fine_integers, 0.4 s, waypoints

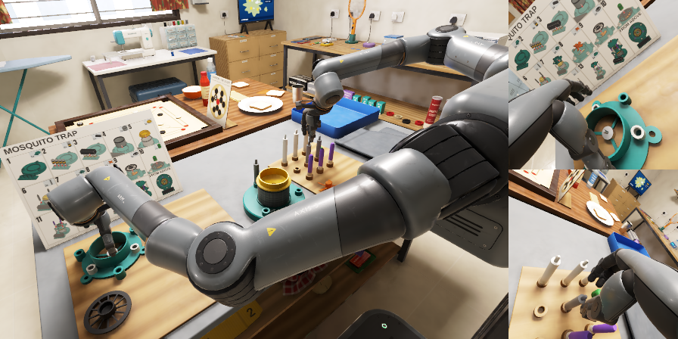R 591 -107 143, 0 1 -100, 86 -51 0, 38, tips 16 20 123, 26 74 125, 6 75 124, -13 40 67. L 617 600 79, -1 0 -100, -100 2 1, 96, tips 17 23 117, 30 -116 118, 6 -117 119, -19 -117 115. Base. Camera -22 574 598, 68 -48 -55, -60 -80 -4
59101,-10675,14297,-27290,-15473,-34,3836,1628,1956,12305,2602,7423,12470,560,7462,12404,-1308,3998,6673,61704,59994,7935,22015,-22355,-73,9600,1656,2303,11663,3015,-11577,11776,560,-11732,11852,-1898,-11650,11504,0,0,0

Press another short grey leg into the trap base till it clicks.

59128,-10754,13849,-27281,-15516,-6,3924,1638,1960,12307,2574,7599,12443,560,7502,12420,-1312,3997,6684,61663,60037,7830,22013,-22348,-76,9600,1664,2294,11600,2968,-11582,11806,560,-11736,11846,-1940,-11650,11500,-33,0,-2
